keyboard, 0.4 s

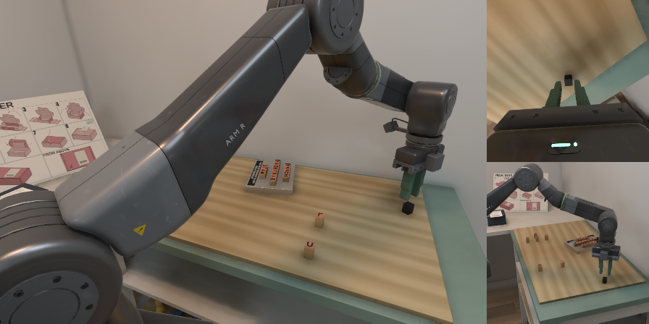R 392 355 581, -1 100 0, 88 0 47, 25. Camera 423, -2 41 91, 100 4 0

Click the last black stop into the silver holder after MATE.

> d1 f3 s1
